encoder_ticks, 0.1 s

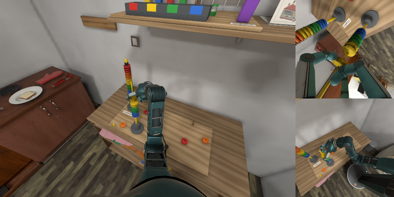R joints -21 35 121 17 -93 -147, 508 286 367, 9 62 -78, -96 -15 -24, 48, tips 0 -29 141, -19 -11 99, -39 23 153. Torso joints 713. Base. Head 23 45. Camera 105 33 831, 65 28 -70, 40 -92 0
1808,2443,3421,2240,990,373,48,0,-29,141,-19,-11,99,-39,23,153,713,0,0,2048,2314,2556

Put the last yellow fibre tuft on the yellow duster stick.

1790,2389,3434,2183,1038,390,33,0,-25,140,-18,-11,99,-33,19,153,713,0,0,2048,2314,2557
